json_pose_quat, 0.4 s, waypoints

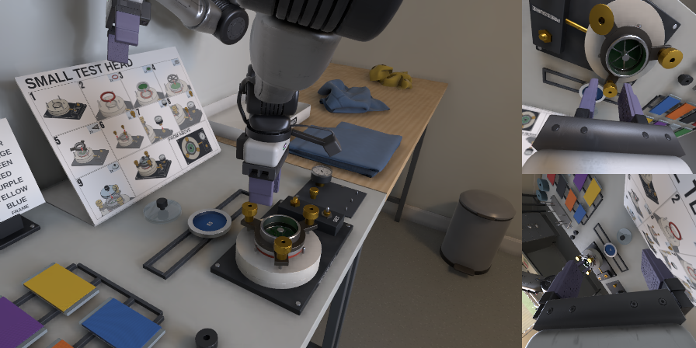R 375 42 315, 2 54 -84, 37 -79 -50, 94. L 119 263 132, 0 0 -100, 38 92 0, 34. Base. Camera 204 797 464, -13 -87 -49, -99 11 6
{"right": {"position": [0.375, 0.042, 0.315], "rotation": [0.276, -0.943, -0.176, -0.065], "gripper": 0.094}, "left": {"position": [0.119, 0.263, 0.132], "rotation": [0.002, -0.196, -0.981, 0.000], "gripper": 0.034}, "base": [0.000, 0.000, 0.000]}

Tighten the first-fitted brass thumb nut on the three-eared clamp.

{"left": {"position": [0.084, 0.267, 0.134], "rotation": [-0.001, 0.259, -0.966, 0.001]}}
